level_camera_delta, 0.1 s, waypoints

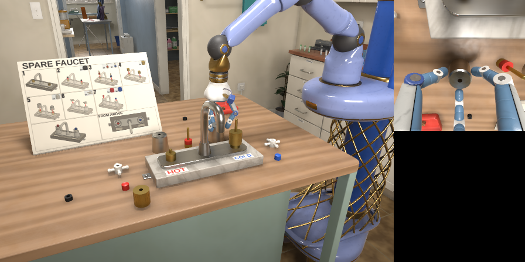R 65 392 925, -1 100 0, -99 -1 14, 52, tips 0 -33 147, 30 17 147, -30 17 147. Base. Camera 1290, 0 41 91, 100 1 0

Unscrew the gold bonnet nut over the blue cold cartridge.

R502459495500513500509t500495500i504502500m496502500 B500500500
